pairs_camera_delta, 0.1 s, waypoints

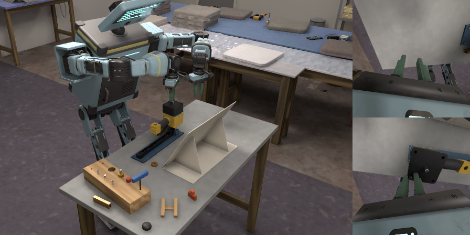R -23 -100 1928, -1 87 49, -25 47 -85, 15. L 125 -142 2121, -1 88 48, -82 27 -51, 29. Base. Camera 1042, 2 -88 -48

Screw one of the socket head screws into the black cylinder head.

R: position x=+0 y=+0 z=+0 rotation rx=+0.5 ry=-23.2 rz=-12.8 | L: position x=+0 y=+0 z=+0 | base forward=+0 left=+0 turn_left=+0.0
